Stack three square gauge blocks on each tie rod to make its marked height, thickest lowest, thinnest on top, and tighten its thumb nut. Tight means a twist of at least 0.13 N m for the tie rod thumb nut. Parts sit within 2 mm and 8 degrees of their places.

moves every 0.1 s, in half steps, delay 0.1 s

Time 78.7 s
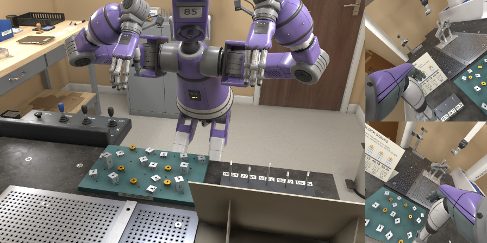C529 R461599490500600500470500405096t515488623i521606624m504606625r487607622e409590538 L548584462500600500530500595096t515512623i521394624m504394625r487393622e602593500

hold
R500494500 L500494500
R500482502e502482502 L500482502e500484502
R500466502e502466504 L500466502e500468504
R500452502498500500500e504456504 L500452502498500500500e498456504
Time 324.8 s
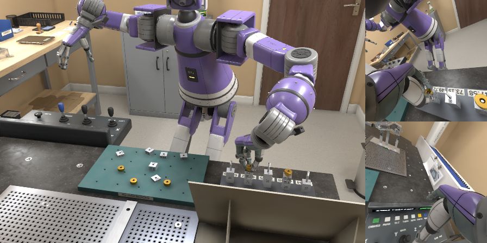C529 R400607556500600500427500432096t515488623i521606624m504606625r487607622e400582643 L550653449500600500541500409011t519467624i524439625m506442625r490458556e590589487

hold
hold
L502500502502526498500
L502500502500554500500t495472487e470496482
L501498504500564500500
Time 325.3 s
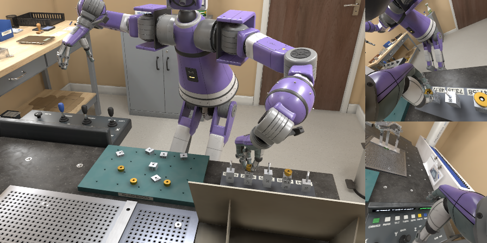C529 R400607556500600500427500432096t515488623i521606624m504606625r487607622e400583643 L550653449500600500529500404011t520467624i524439625m506443625r490457556e586589485

L501498504500560498500t493472487m500511494
L503498503502538498500
Lt490472488m500509495
L505498503500504500500
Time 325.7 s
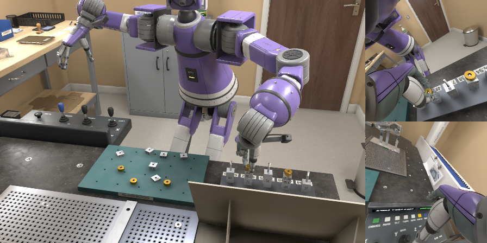C529 R400607556500600500427500432096t515488623i521606624m504606625r487607622e400583643 L550653449500600500495500400011t521467624i524438625m506444625r490457556e583589483

L505498503500502500500t489472488
hold
Lt488472487
hold
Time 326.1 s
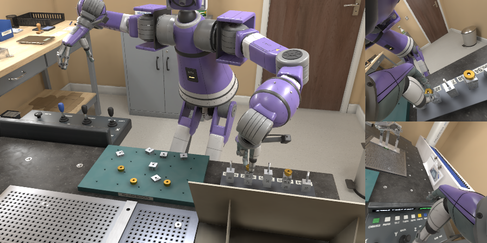C529 R400607556500600500427500432096t515488623i521606624m504606625r487607622e400583643 L550653449500600500495500400011t521467624i524438625m506443625r490457556e583589483

Lt487472487
Lt494479492i498512496m500507496
Lt496493498i499504499m500502499
L502496502t500501500i500499500m500499500
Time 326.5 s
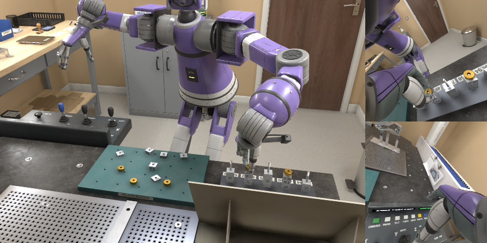C529 R400607556500600500427500432096t515488623i521606624m504606625r487607622e400583643 L550653449500600500495500400011t521467624i524438625m505443625r490457556e583589483

Lt500501500i500499500
Lt499501500i500498500m500498500
Lt499502500i500498500m500497500
L502500502t498505500i500494500m500492500r500501502
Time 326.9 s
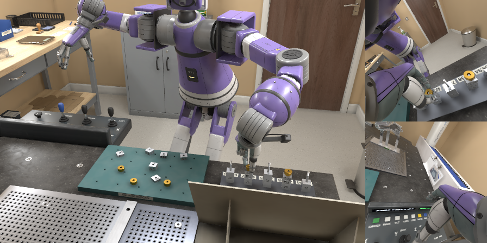C529 R400607556500600500427500432096t515488623i521606624m504606625r487607622e400583643 L550652449500600500494500400017t521470624i524436625m505441625r490457556e583589483

Lt496507500m501489500r500501505
Lt495505500i500497500r500503506
Lt496502500m501496500r500502506
Lr500501505
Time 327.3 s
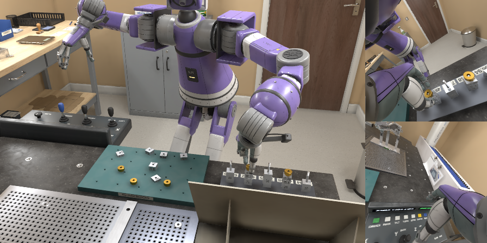C529 R400607556500600500427500432096t515488623i521606624m504606625r487607622e400583643 L550652449500600500494500400030t517476624i524431625m506430625r490460562e583589483

Lt499499500m500501500
Lr500500502
L500498500t499501500i500498500m500499500r500500501
L500490500
L496480501500496500500
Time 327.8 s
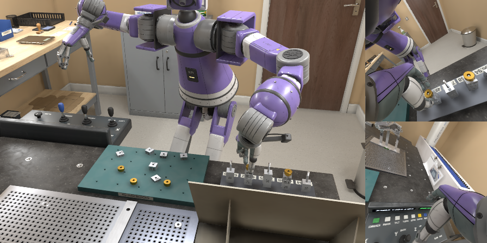C529 R400607556500600500427500432096t515488623i521606624m504606625r487607622e400583643 L550652449500600500494500400030t516476624i524431625m506431625r490460566e583588483

L486470503500486500500
L477464507500472500500e506484501
L463470510500456500500e511484506
L448482513500442500500e516492509
